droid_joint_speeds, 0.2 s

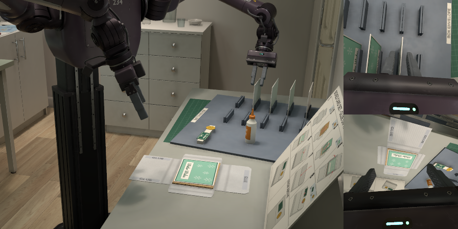R joints 126 46 -122 122 -50 12 109, 456 -88 204, 20 33 -92, -86 51 0, 110. L joints 60 113 -85 89 -60 46 -167, 278 562 116, 29 -49 -82, -86 -51 1, 24. Torso joints 733. Base. Camera 1375 -699 600, -74 57 -36, 61 79 2

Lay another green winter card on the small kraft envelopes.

[0.00, 0.00, 0.00, 0.00, 0.00, 0.00, 0.00, 0.00, 0.03, 0.04, -0.03, 0.05, 0.05, -0.04, 0.02, 1.00, 0.000, 0.000, 0.000, 0.00]
